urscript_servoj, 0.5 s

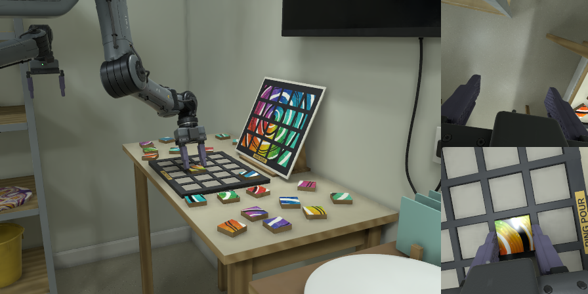R joints -32 -4 37 101 27 -93 116, 29 -483 833, -41 0 -91, 1 100 0, 49. L joints 27 -12 -48 81 35 -111 14, 457 -78 1039, 0 0 -100, 0 -100 0, 94. Torso joints 684. Base. Camera -1185 -17 1246, 88 -40 -26, -42 -91 -1
servoj([-0.5517, -0.0766, 0.6508, 1.7625, 0.4640, -1.6150, 2.0314]) # right
rq_move(122) # right
servoj([0.4693, -0.2071, -0.8317, 1.4126, 0.6164, -1.9434, 0.2474]) # left
rq_move(0) # left
set_torso([0.684])
set_base([0.000, 0.000, 0.0000])

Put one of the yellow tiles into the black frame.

servoj([-0.5494, -0.0762, 0.6517, 1.7584, 0.4635, -1.6142, 2.0302]) # right
rq_move(80) # right
